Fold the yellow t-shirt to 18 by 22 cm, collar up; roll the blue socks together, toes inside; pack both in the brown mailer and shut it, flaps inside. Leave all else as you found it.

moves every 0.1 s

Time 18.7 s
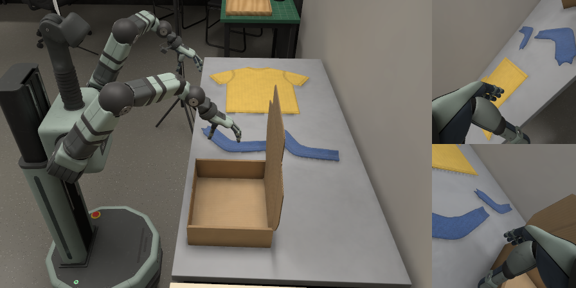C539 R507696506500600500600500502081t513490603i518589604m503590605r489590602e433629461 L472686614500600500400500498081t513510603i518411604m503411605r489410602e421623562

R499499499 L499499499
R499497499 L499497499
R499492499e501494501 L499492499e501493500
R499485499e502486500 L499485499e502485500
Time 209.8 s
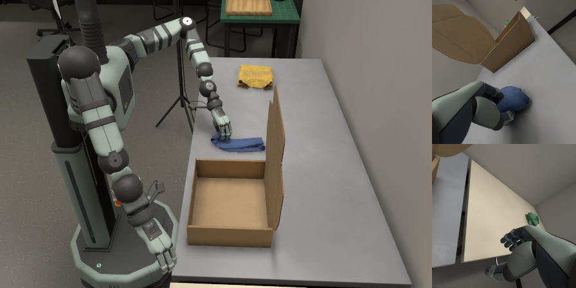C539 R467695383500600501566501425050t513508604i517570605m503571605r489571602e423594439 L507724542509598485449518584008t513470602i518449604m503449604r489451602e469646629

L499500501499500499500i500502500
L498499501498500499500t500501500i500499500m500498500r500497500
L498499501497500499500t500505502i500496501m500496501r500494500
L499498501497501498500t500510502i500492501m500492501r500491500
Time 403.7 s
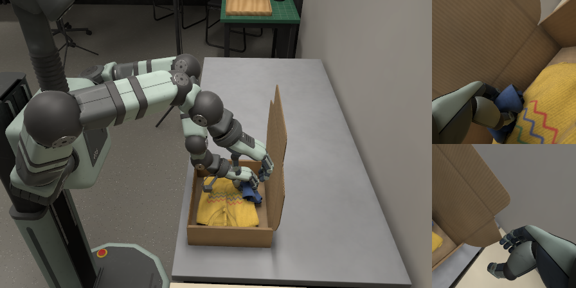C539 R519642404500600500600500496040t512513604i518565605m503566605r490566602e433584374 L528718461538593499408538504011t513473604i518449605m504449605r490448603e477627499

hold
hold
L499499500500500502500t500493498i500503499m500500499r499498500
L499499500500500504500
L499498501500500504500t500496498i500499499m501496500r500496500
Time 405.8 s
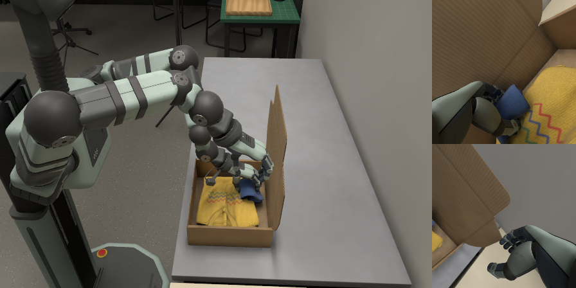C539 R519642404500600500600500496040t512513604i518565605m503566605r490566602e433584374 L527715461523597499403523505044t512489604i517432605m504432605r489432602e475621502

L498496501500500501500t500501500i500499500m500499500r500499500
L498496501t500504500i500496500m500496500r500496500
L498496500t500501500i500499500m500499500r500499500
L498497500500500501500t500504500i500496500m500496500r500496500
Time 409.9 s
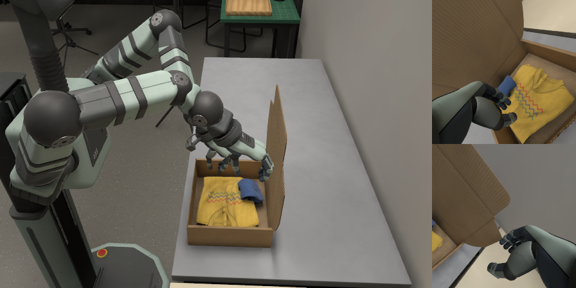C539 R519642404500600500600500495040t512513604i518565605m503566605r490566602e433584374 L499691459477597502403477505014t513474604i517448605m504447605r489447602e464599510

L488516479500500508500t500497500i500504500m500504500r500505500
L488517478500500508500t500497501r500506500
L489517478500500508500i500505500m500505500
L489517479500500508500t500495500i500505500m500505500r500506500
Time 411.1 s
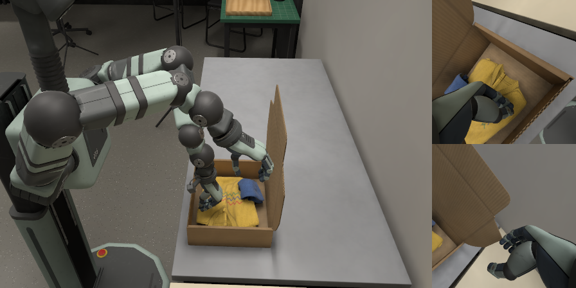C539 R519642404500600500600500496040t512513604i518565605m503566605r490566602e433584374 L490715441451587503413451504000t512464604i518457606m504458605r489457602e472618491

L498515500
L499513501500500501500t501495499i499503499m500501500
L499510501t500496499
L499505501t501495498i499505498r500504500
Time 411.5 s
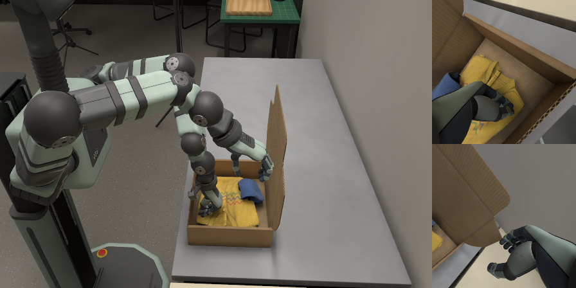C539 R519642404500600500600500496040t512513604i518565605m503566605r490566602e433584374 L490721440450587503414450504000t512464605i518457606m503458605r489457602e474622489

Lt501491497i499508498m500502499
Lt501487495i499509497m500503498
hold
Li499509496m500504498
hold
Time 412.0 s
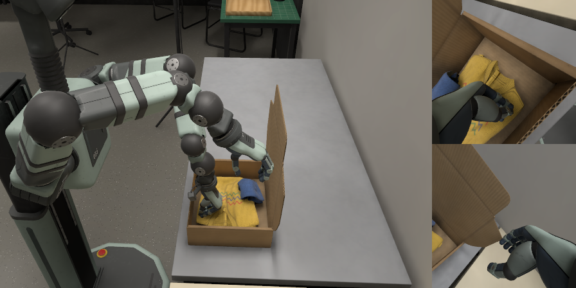C539 R519642404500600500600500496040t512513604i518565605m503566605r490566602e433584374 L489722440450587503414450504000t511463604i518458605m503459605r489461602e474622489

hold
Lm501503499
hold
hold
hold
Li499509497
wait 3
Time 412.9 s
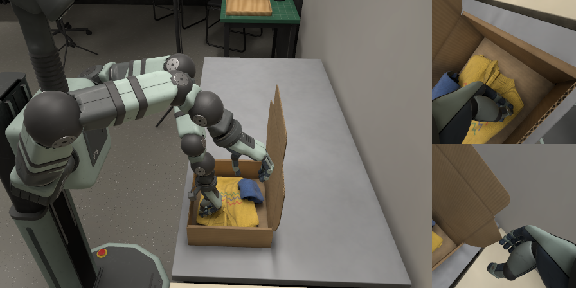C539 R519642404500600500600500496040t512513604i518565605m503566605r490566602e433584374 L490722440450587503414450504000t511463604i517458606m503459605r489461602e474622489

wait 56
L499501501
L498503501
L498503501
L498502501
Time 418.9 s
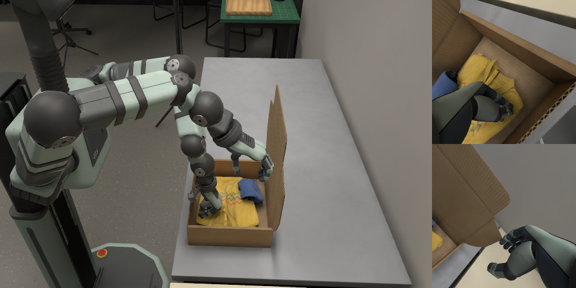C539 R519642404500600500600500496040t512513604i518565605m503566605r490566602e433584374 L489723440450587503414450504000t511463604i517458606m503459605r489461602e474623489

L498502501
hold
L499501501
L500501500
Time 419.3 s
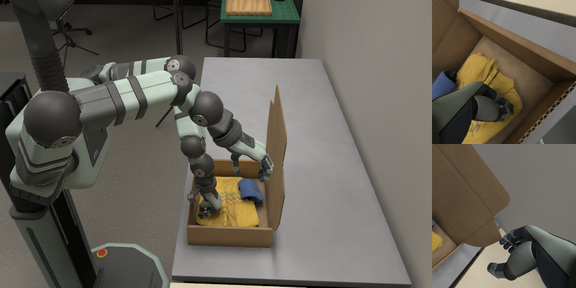C539 R519642404500600500600500496040t512513604i518565605m503566605r490566602e433584374 L489723441450587503413450504000t511463604i517458606m503459605r489461602e474623489

L501501500
L502501501
L503502501
L504502501
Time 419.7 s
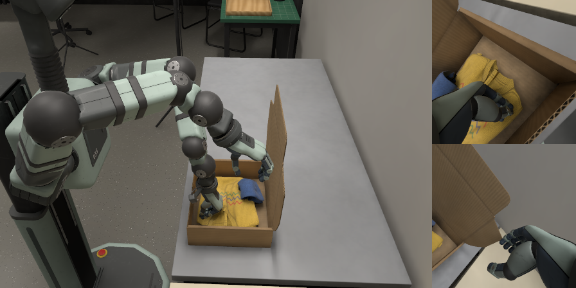C539 R519642404500600500600500496040t512513604i518565605m503566605r490566602e433584374 L490724440450587503414450504000t511463604i517458605m504460605r489461602e474624488

L504501501
L504502501i500508497
L503502501
L503502501
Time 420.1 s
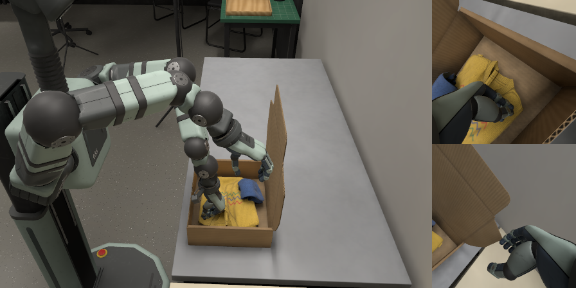C539 R519642404500600500600500496040t512513604i518565605m503566605r490566602e433584374 L492724440450587503414450504000t511464605i518460605m504461605r489462602e474625488

hold
Lt502486495
Lm500501499
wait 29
L500493501t502487496
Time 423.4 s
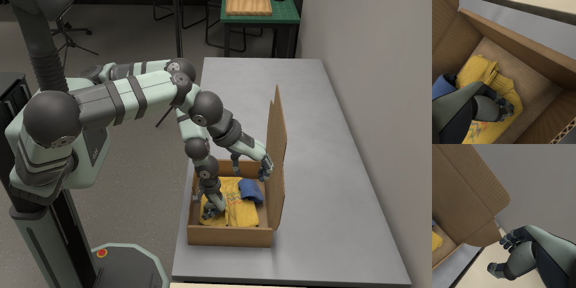C539 R519642404500600500600500496040t512513604i518565605m503566605r490566602e433584374 L492724440450587503414450504000t511464605i518460605m504461604r489462602e474625488

L501485501t502491497i499503499m500499500r500499500
L501479501t501500499i500496501m500495501r500494500
L500476501t501507499i500492500m500491500r500491500
L501474504500500499500t501510500i500490500m500489500r500488500
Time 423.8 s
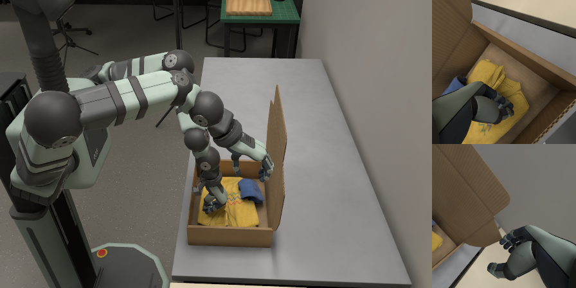C539 R519642404500600500600500496040t512513604i518565605m503566605r490566602e433584374 L493715440450587503413450504000t512467604i518455606m503454605r489455602e473619489

L503472507500500497500t501512500i500489500m500488500r500488500
L505471511499500497500i500491500
L506470515499500497500r500494500
L507469521500500497500
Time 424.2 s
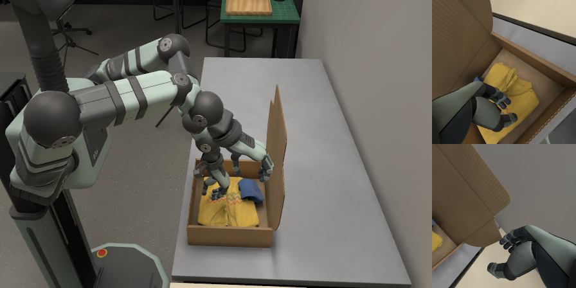C539 R519642404500600500600500496040t512513604i518565605m503566605r490566602e433584374 L496703446455589502411454504019t513477604i518445605m503444605r489445602e470610495

L508468525500500496500i500499500
L510467529500499496500
L511467531500499496500t500501500i500498500m500499500r500499500
L512466531499500496500t500505500i500495500m500495500r500495500e489485529
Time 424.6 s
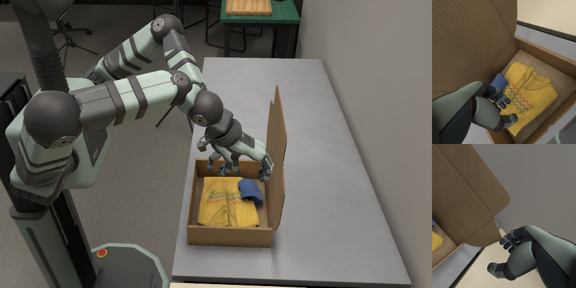C539 R519642404500600500600500496040t512513604i518565605m503566605r490566602e433584374 L501688458460592502408460504021t513477604i518444605m503444605r489443602e465600506

R499500501501500501500 L512466530499500496500t500508500i500492500m500492500r500492500
R500499501503500503500 L512464530497500497500t500509500i500491500m500491500r500491500
R501499500505500505500 L513463530496500498500m500494500
R502499499505499507500 L513461531495500498500
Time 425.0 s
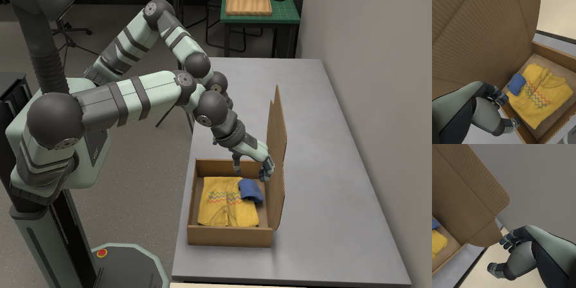C539 R519642404494600505600506496040t512513604i518565605m503566605r490566602e434585373 L507673471464593497407464506039t513486604i518435606m503435605r489434602e458594520

R504499499505499507500 L513460533495500497500
R505499500506499507500 L514461532495499497500
R505500501506499506500 L515464531495499498500
R506500500505500506500 L516467529495500498500
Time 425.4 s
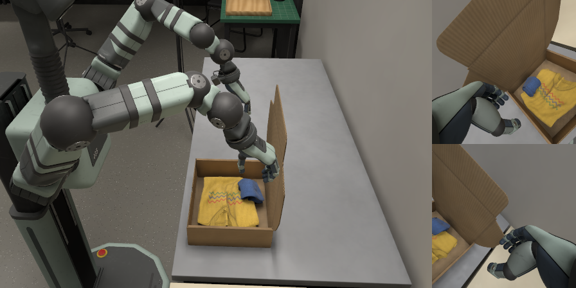C539 R522642404484598513599516499040t512513604i518565605m503566605r490566602e439587374 L514656484468594489405468508040t513487604i518434606m503434605r489434602e450590531

R507500499505500507500 L517471527495500498500
R508500499505500507500 L518476523495500498500
R508500499504499506500 L519482518495500498500
R509500500503499504500 L521488514497499498500
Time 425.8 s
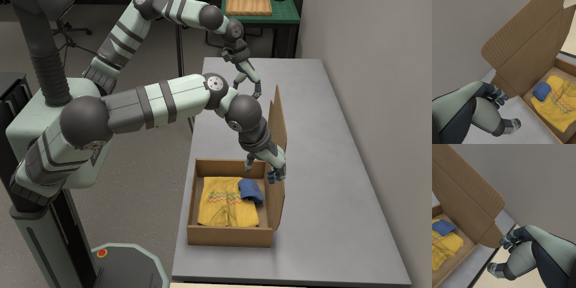C539 R525642404474595520597526501040t512513604i518565605m503566605r490566602e444590379 L522646494471594482405472510040t513487604i518434606m503434605r489434602e449591534

R510500500502500502500 L523492511
R513501500 L525494508499500499500
R517502500 L526495506
R519503500 L527497506
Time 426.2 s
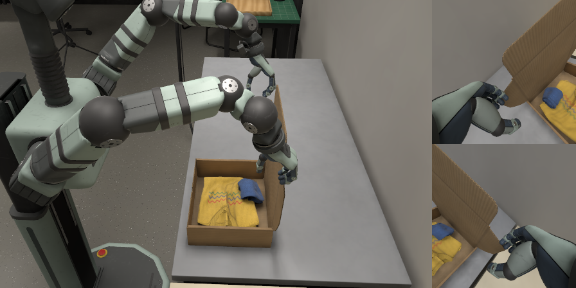C539 R532642404473594521596527501040t512513604i518565605m503566605r490566602e450593384 L534644497471594481404473510040t513487604i518434606m503434605r489434602e455593528

R519503500 L526498505501500500500
R516503500 L523499504
R512502500 L518499502
R506500500 L509499501
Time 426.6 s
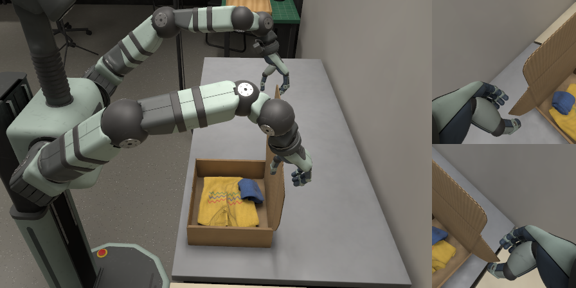C539 R539644404473594521596527501040t512513604i518565605m503566605r490566602e457599390 L543644498471594481404472510040t513487604i518434606m503434605r489434602e463599518

hold
hold
hold
hold
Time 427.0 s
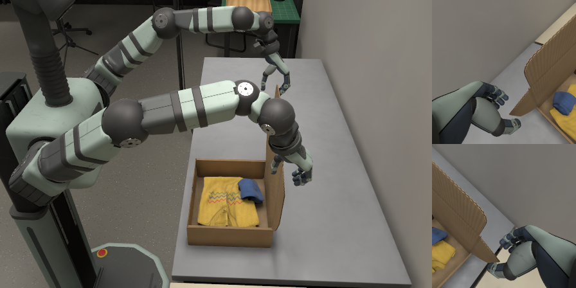C539 R540643404473594521596527501040t512513604i518565605m503566605r490566602e457599391 L544644498471594481404473510040t513487604i518434606m503434605r489434602e463599517

hold
R499501500 L499501499
R499501500
L498500499
hold
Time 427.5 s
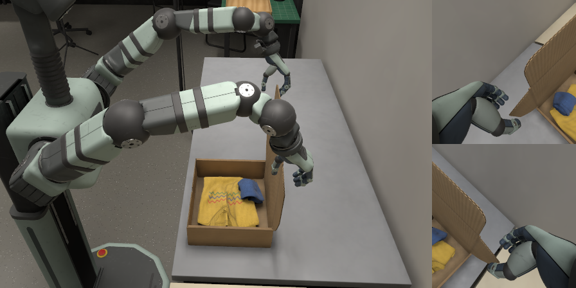C539 R540644404473594521596527501040t512513604i518565605m503566605r490566602e457600391 L544644498471594481404473510040t513487604i518434606m503434605r489434602e463599517

hold
R496502499 L499501496
R495505499501499500500t500502500i500498500m500498500r500498500 L499503494500500499500t500498500i500502500m500502500r500502500
R496508500t501505500i500497500m500499500 L499507495t500496500m500501500
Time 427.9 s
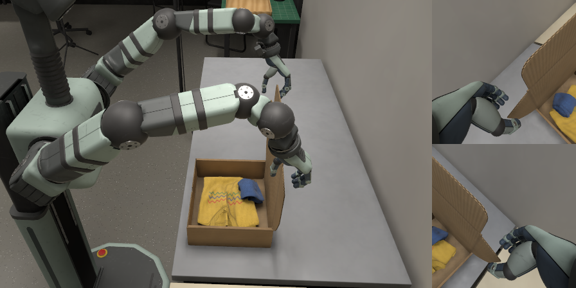C539 R539645404473594522596527502038t512514604i518565605m503565605r490566602e457599390 L544645496472594481404473510039t513486604i518435606m503435605r489434602e463599517

R497511500t500502500i500498500m500499500r500499500 L498510498t500491499i500505499m500502499r500504500
R498514500m500499500r500497500 L498514500t500498500i500503500m500502500
R498515500t500504500i500497500m500498500r500494500 L498515501t500499500m500501500r500505500
R498515501t500501500i500498500r500499500 L499515500t500496500i500503500m500502500
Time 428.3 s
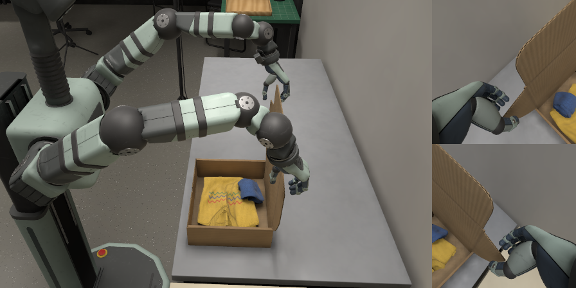C539 R539651404473594521596527502034t512516604i518563605m503564605r490562602e457600386 L544650496472594481404473510032t513482604i518438605m503437605r489438602e464600519

R498514500t500504500i500495500m500496500r500498500 L498515500t500499500i500502500m500502500
R498513500t500504500i500495500m500495500r500496500 L498513500t500497500i500505500m500505500r500504500
R498511500i500494500m500495500 L498511500t500497500i500505500r500505500
R498508500t500504500i500495500m500495500r500495500 L498508500i500505500m500504500r500505500
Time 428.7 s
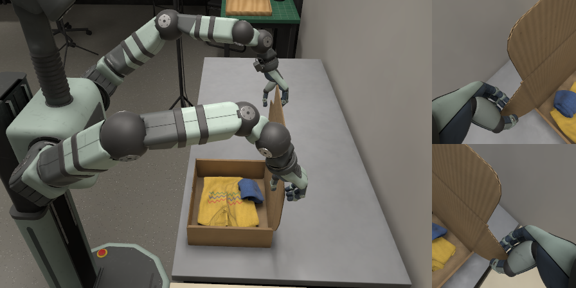C539 R539657404473594521596527502023t513521604i517556606m503558605r490558602e457602384 L545657496472594481404473510023t513478604i518444605m503441605r489444602e464602522

R498506500t500504500m500495500r500496500 L498506500t500497500i500504500m500505500
R498503500t500504499i500497499m500499499 Lt500497500
Rt499500500i500499500m500499500r500499500 Lt500499500m500499500
Rt500499500i500499500r500499500 Lt500494499i500504499m500501500
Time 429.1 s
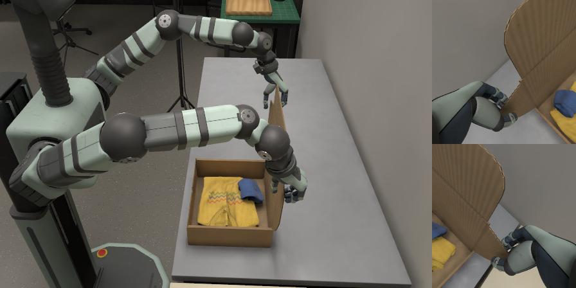C539 R539658404473594521596527502018t512524604i517553605m503555605r490555602e457602383 L545658496472594481404473510018t513476604i518447605m503444605r489446602e464603523

Rt500503499i500497499m500498500r500497500 Lt500499500i500502500m500503500r500502500
R499500500t500501500i500499500m500499500r500499500 L498500500t500497500i500502500r500503500
Rt500504500i500498500m500496500r500497500 Lt500501500i500499500m500502500
R498500500t500501500m500499500 Lt500497500i500502500
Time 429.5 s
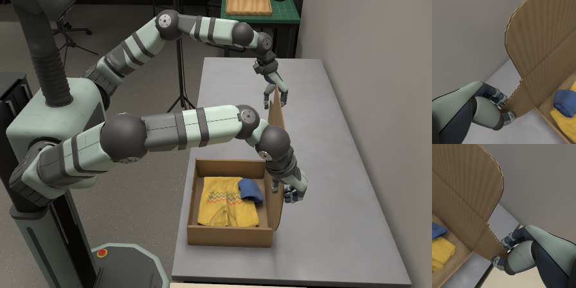C539 R539658404473594521596527502015t513526604i517552605m503554605r490553602e458602383 L544658496472594481404473510013t513473604i518449605m503447605r489448602e464603523

Rt501506499i500496499m500498499 Lt500501500i500501500m500501500
Rt500501500i500499500m500498500 Li499500500m500501500
Ri500499500m500499500 Lt500496499i500502499m500502500
Rt500503499i500498499m500498500 Lt500501500i500499500m500499500
Rt501509497i500494498m500497499 Lt500497500i500502500m500501500
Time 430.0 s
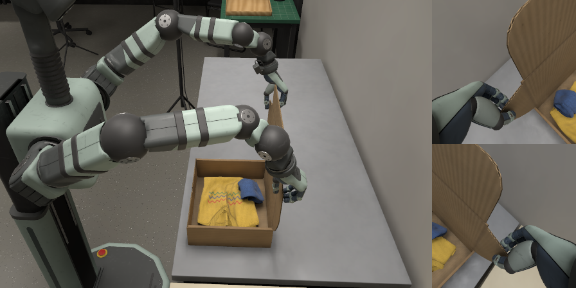C539 R539658404473594521596527502009t513529604i517550605m503551605r490551602e457602383 L544658496472594481404473510010t513471604i518450605m503448605r489449602e464603523

Lt500494498i500504499m500502499
Lt501491497i500506498m500503499
Rt500504499r500494500 Lt500502501i500498501m500501501
Ri500496499 Lt500502501i500498501m500499501r500503500
